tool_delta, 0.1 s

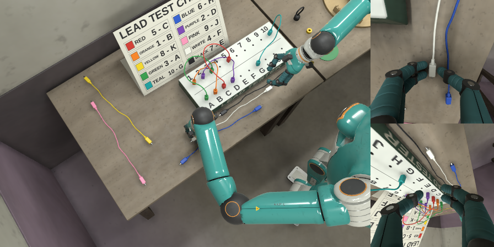R 311 1212 595, -50 87 -4, 6 0 -100, 35, tips 0 -27 146, 12 26 147, -12 26 147. L 33 1334 391, -7 100 1, 57 5 -82, 19, tips 0 18 145, 12 -18 146, -12 -18 146. Base. Camera 1351, 0 95 32, 100 0 0

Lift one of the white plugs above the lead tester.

R500500500500500500501t500500500i500500500m500500500 L501499506500500500503t500502501i500499500m500499500 B500500500
